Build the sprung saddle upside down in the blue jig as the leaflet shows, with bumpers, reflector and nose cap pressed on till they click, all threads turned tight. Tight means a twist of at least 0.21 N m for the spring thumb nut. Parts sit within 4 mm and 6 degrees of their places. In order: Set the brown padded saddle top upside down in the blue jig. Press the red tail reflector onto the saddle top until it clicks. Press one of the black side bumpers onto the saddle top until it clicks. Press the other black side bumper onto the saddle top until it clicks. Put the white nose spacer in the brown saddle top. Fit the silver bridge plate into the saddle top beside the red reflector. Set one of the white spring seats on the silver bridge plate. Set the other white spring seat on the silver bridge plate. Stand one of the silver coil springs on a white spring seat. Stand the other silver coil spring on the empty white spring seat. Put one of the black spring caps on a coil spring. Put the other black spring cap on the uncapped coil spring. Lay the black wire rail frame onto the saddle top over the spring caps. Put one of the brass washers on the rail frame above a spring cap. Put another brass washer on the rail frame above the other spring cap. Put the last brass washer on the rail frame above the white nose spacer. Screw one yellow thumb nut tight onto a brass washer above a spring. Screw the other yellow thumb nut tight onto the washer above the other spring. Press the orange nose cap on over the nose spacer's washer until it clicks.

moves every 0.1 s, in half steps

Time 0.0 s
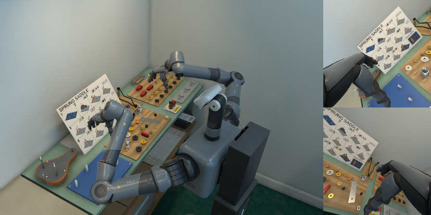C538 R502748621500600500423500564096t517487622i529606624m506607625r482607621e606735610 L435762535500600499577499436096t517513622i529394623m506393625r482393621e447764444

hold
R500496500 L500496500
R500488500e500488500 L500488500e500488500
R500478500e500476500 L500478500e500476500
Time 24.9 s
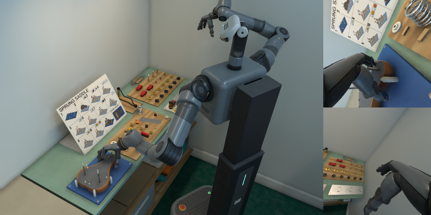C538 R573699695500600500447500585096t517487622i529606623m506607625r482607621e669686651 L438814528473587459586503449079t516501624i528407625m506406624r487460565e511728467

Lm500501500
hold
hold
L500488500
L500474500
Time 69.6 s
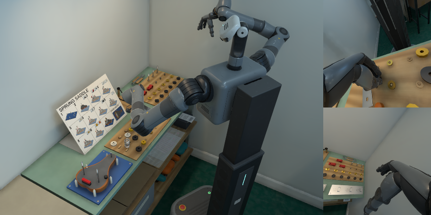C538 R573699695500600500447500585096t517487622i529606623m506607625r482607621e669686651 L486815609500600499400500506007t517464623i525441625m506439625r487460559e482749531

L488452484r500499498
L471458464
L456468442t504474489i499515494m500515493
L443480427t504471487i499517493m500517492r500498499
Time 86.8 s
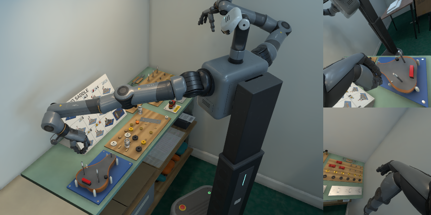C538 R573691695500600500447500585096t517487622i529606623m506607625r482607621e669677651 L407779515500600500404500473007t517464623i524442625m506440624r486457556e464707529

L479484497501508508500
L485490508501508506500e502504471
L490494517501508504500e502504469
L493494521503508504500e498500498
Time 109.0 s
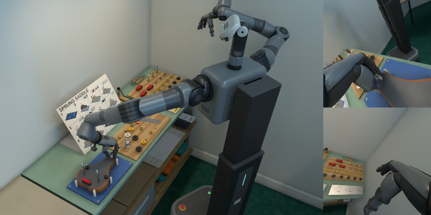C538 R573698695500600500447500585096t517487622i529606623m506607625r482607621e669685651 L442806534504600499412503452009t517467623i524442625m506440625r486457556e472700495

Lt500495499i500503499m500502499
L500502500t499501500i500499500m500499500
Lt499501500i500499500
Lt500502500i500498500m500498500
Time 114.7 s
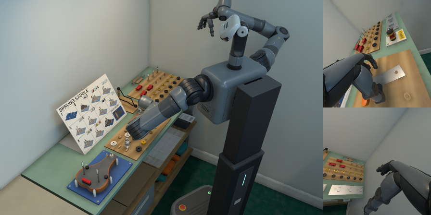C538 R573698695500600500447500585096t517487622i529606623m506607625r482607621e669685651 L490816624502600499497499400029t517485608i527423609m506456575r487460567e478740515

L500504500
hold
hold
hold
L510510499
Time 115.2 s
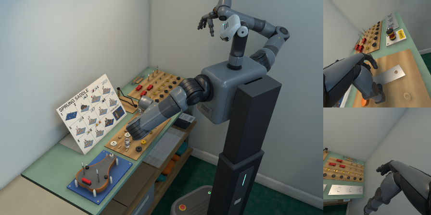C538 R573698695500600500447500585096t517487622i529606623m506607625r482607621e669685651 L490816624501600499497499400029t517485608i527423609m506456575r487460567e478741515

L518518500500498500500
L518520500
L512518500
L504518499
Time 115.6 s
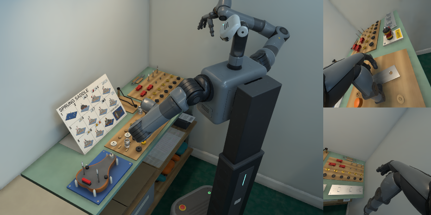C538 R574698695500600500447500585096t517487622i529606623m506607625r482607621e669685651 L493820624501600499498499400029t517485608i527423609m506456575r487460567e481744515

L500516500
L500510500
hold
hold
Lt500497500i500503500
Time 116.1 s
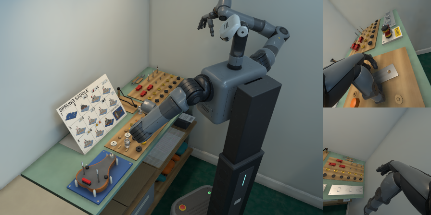C538 R573698695500600500447500585096t517487622i529606623m506607625r482607621e669685651 L493822624501600499498499400029t517485608i527423609m506456575r487460567e482745516

Lt500495500i500505500
hold
Lt500496500i500505500
Lt500497500i500505500
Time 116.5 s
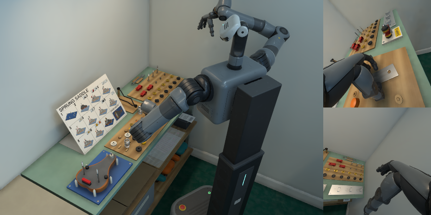C538 R573698695500600500447500585096t517487622i529606623m506607625r482607621e669685651 L493822624501600499498499400021t517480608i526429609m506456575r487460567e482745516

Li500505500
Lt500503500i500505500
Lt500502500i500501500
Lt500498499i500503499m500500499r500500499
Lt501494498i500505497m500500497r500500497
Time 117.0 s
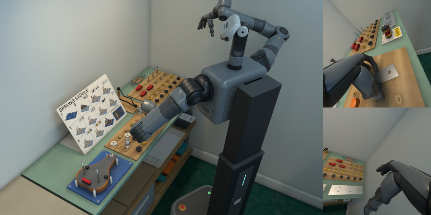C538 R573698695500600500447500585096t517487622i529606623m506607625r482607621e669685651 L493822624501600499498499400020t517480608i526432609m506456575r487460567e482745516

Lt501491498i500508497
Lm500500497r500500497
Li499509496m500500497r500500497
Lm500500497r500500497
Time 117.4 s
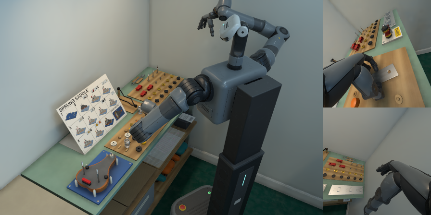C538 R573698695500600500447500585096t517487622i529606623m506607625r482607621e669685651 L493822624501600499498499400019t517479608i526432610m506456571r487460563e482745516

L500502500m500500497r500500497
hold
Lm500500497r500500497
L500500500
L500492500
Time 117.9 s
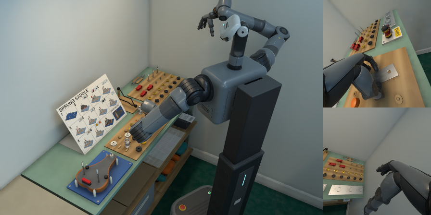C538 R574698695500600500447500585096t517487622i529606623m506607625r482607621e669685651 L493822624501600499498499400019t517479608i526432609m506456567r487460559e482745516

L500484500m500500497r500499498
L500478500
L500478500
L500486500m500499498r500499499
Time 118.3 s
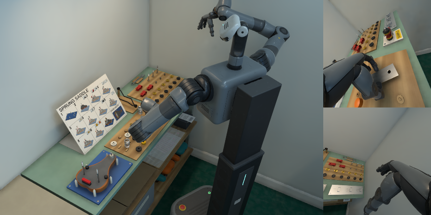C538 R573698695500600500447500585096t517487622i529606623m506607625r482607621e669685651 L493818624501600499498499400019t517479609i526432609m506456564r487459557e481744515

hold
hold
hold
Le523522493
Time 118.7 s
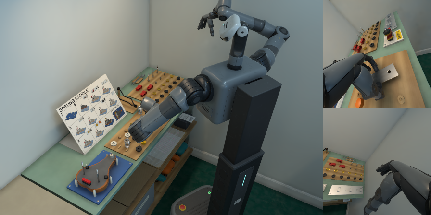C538 R573698695500600500447500585096t517487622i529606623m506607625r482607621e669685651 L493818624501600499498499400019t517479609i526432609m506455563r487458557e480743515

Le544544486
Le555550486
Le559550490
Le566548495
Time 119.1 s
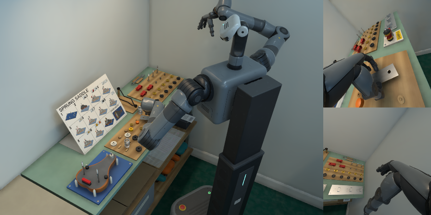C538 R573698695500600500447500585096t517487622i529606623m506607625r482607621e669685651 L493818624502600500497500400019t517479609i526432609m506455563r487458557e491753512

Le569548501
L502500500e569544505
Le547528504
L500500500
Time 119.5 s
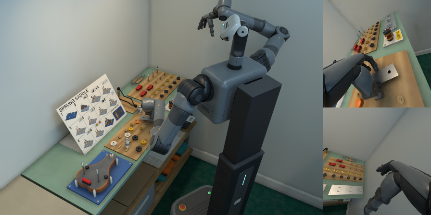C538 R574698695500600500447500585096t517487622i529606623m506607625r482607621e669685651 L493818624501600500497500400019t517479609i526432609m506455563r487458557e505762513

hold
hold
hold
L494486487
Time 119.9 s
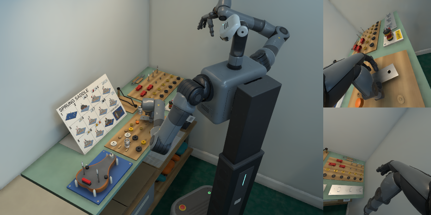C538 R573698695500600500447500585096t517487622i529606623m506607625r482607621e669685651 L493817624501600500497500400019t517479609i526432609m506455563r487458557e505762513

L484472474500502502500
L471470453500504500500
L463476434500506500500
L455478421500506500500
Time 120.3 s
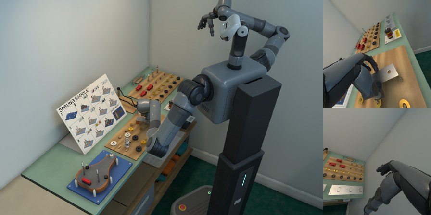C538 R573698695500600500447500585096t517487622i529606623m506607625r482607621e669685651 L486812612501600500494500400019t517479609i526432609m506455563r487458557e501757503

L452476414500506500500
L450474412500508500500
L451474412498508498500e485436433
L450474412498506498500e492436439
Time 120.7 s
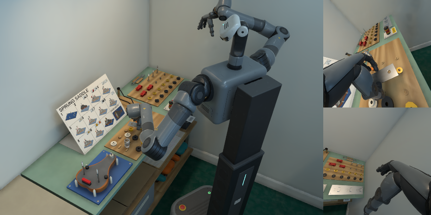C538 R573698695500600500447500585096t517487622i529606623m506607625r482607621e669685651 L475806593501600499489500401019t517479609i526432609m506455563r487458557e497744488

L449474410500506500500e496434444
L450474412500508500500e499434450
L450476412498508498500e504442457
L449476410498506498500
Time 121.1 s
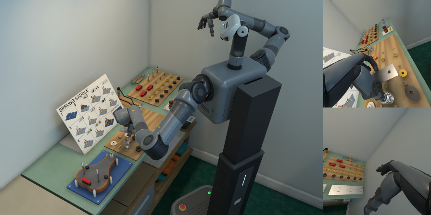C538 R573698695500600500447500585096t517487622i529606623m506607625r482607621e669685651 L464801573501600500484500401019t517479609i526432609m506455563r487458557e497730476

L449476410498506500500
L447474410498508500500
L447476410498508498500
L449476410498506498500
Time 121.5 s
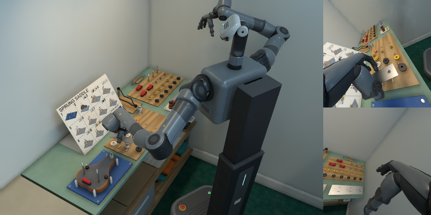C538 R573698695500600500447500585096t517487622i529606623m506607625r482607621e669685651 L453795554501600499478500402019t517479609i526432609m506455563r487458557e502722470

L449476410498506500500
L449476408498506500500
L449476408498506498500
L449476410498506498500
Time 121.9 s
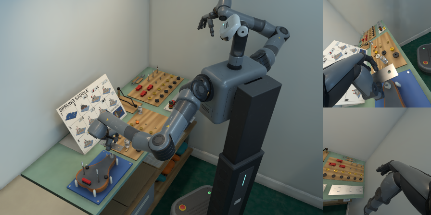C538 R574698695500600500447500585096t517487622i529606623m506607625r482607621e669685651 L442790534501600499473499404019t517479609i526432609m506455563r487458557e504721467

L450476412498506498500
L449476410498508498500e482486504
L449476410498508500500e477484507
L450476412498506500500e475488511
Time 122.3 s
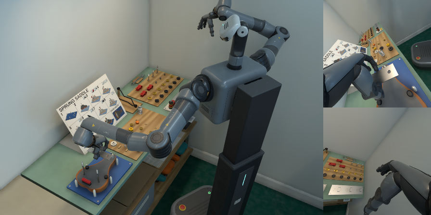C538 R573698695500600500447500585096t517487622i529606623m506607625r482607621e669685651 L431784515500600499468499405019t517479609i526432609m506455563r487458557e502718468

L452478416498506500500e470490516
L457484425498506498500e470488518
L465492440
L479508465498502500500
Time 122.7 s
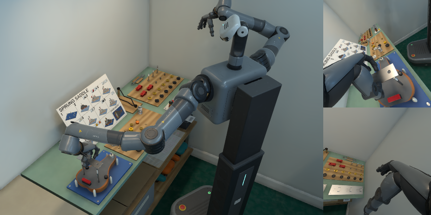C538 R573698695500600500447500585096t517487622i529606623m506607625r482607621e669685651 L422782500501600499465499406019t517479609i526432609m506455563r487458557e495716472

L492520485t500492497i499509497r500499500
L499518496
L502510498
hold
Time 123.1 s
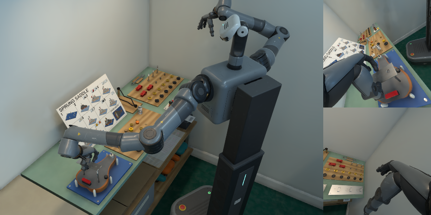C538 R573698695500600500447500585096t517487622i529606623m506607625r482607621e669685651 L422785499501600498464498407019t516479608i526432610m506455563r486457557e494718473

L500500500
hold
hold
hold
L502502500507500509500
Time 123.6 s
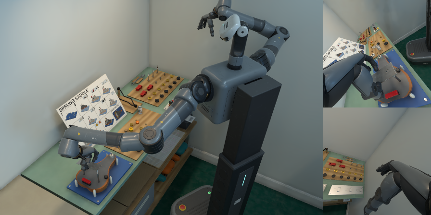C538 R573698695500600500447500585096t517487622i529606623m506607625r482607621e669685651 L422785499501600498464498407019t516479608i526431610m506455563r486457557e494718473

L504502499513500518500
L506502497513500520500
L506502497511500519500
L504502499508498513500
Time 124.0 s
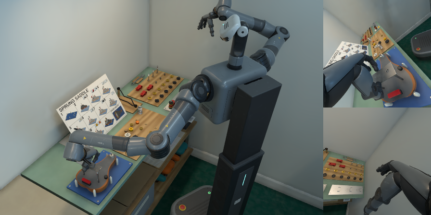C538 R574698695500600500447500585096t517487622i529606623m506607625r482607621e669685651 L422786499487599507464502407019t517479608i526431610m506455563r486457557e501721469

L500500502505500507500
hold
L500500500500500500500
hold
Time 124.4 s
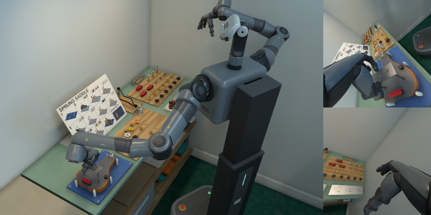C538 R573698695500600500447500585096t517487622i529606623m506607625r482607621e669685651 L422786499484598509465502407019t517479608i526431610m506455563r486457557e503722468

hold
hold
L502502500
L502506500t502492497
L500508500
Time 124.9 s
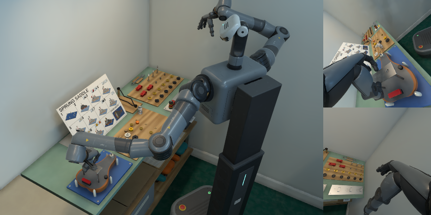C538 R573698695500600500447500585096t517487622i529606623m506607625r482607621e669685651 L422787499484598509465502407019t517479608i526431610m506455563r486457557e503722468

L500506500
hold
L500500500
hold
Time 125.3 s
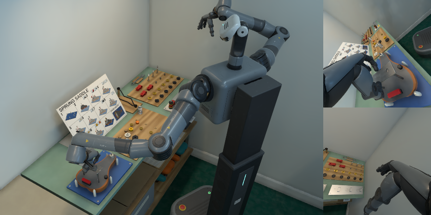C538 R573698695500600500447500585096t517487622i529606623m506607625r482607621e669685651 L422788499484598509465502407019t517478608i526431610m506455563r486457557e503722469

hold
hold
L500518500500500502500
L502536500503502506500
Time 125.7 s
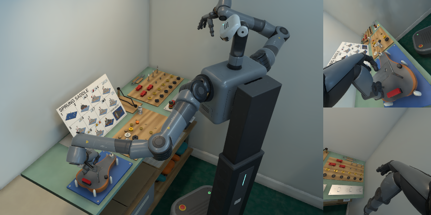C538 R574698695500600500447500585096t517487622i529606623m506607625r482607621e669685651 L422790499483598509464502407019t517479608i526431610m506455563r486457557e503723469

L502544498503502506500e501516506
L502556498503502504500
L495556497503502506500
L496546499t500496500i500505499
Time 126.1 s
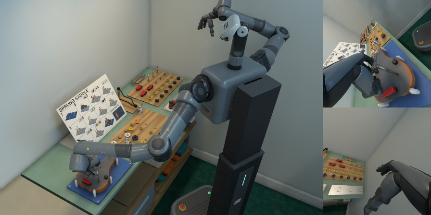C538 R573698695500600500447500585096t517487622i529606623m506607625r482607621e669685651 L421799499479597512463504407007t518471606i525440607m506454561r486457557e503727471

L502534498503500504500t500496500m500500501
L507530493i500504499
L500498498t500496499i500504499
L497496494499500496500t500496499i500504499
